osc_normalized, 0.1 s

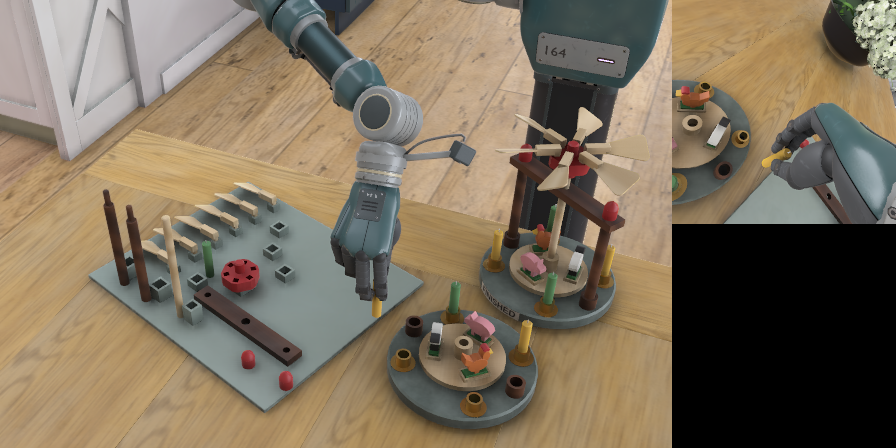R 546 -137 117, 0 4 -100, 100 9 0, 5, tips 15 36 124, 24 56 125, 6 56 125, -10 42 56, -22 41 51. Base. Camera 1322 144 869, -72 -32 -62, -40 92 0

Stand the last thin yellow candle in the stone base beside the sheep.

[0.050, 0.092, -0.027, 0.006, -0.001, 0.076, 1.00, 0.000, 0.000, 0.000, 0.000, 0.000, 0.000, 0.000, 0.000, 0.000, 0.000, 0.000, 0.000, 0.000, 0.000, 0.000, 0.000, 0.000, 0.000]
